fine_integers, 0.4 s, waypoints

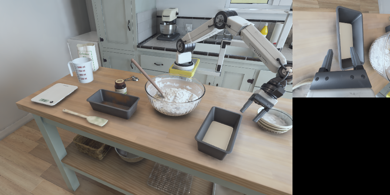R 579 359 132, 52 -44 -73, -11 -88 46, 45. Camera 1194 214 542, -76 -35 -54, -40 91 -2
57863,35904,13231,25422,287,7565,4518

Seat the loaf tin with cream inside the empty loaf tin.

59015,35645,11256,25148,-129,7563,4358
